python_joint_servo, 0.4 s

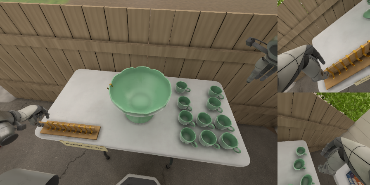R joints 66 86 -59 108 -119 88 -90, 584 -433 348, 2 1 -100, 63 -78 0, 34, tips 14 25 134, 25 76 136, 6 76 136, -11 77 131. L joints -35 70 0 120 38 -35 34, 386 554 102, 1 0 -100, -100 -1 -1, 16, tips 15 -28 134, 16 -74 135, 7 -47 80, -11 -44 71. Torso joints 773. Base. Head 7 50. Camera 130 10 727, 63 8 -77, 12 -99 0
right.servo_j([1.158, 1.495, -1.035, 1.882, -2.075, 1.540, -1.577])
right.gripper.move(0.034)
right.move_thumb(0.014, 0.025, 0.134)
right.move_index(0.025, 0.076, 0.136)
right.move_middle(0.006, 0.076, 0.136)
right.move_ring(-0.011, 0.077, 0.131)
left.servo_j([-0.610, 1.226, -0.006, 2.098, 0.662, -0.609, 0.591])
left.gripper.move(0.016)
left.move_thumb(0.015, -0.028, 0.134)
left.move_index(0.016, -0.074, 0.135)
left.move_middle(0.007, -0.047, 0.080)
left.move_ring(-0.011, -0.044, 0.071)
torso.move(0.773)
base.move(0.000, 0.000, 0.000)
head.move(0.119, 0.878)

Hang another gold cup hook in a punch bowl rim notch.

right.move_thumb(0.015, 0.025, 0.134)
right.move_index(0.025, 0.076, 0.135)
left.servo_j([-0.601, 1.212, -0.015, 2.088, 0.650, -0.603, 0.585])
left.gripper.move(0.012)
left.move_thumb(0.016, -0.032, 0.134)
left.move_index(0.016, -0.070, 0.135)
left.move_middle(0.007, -0.047, 0.079)
left.move_ring(-0.011, -0.043, 0.071)
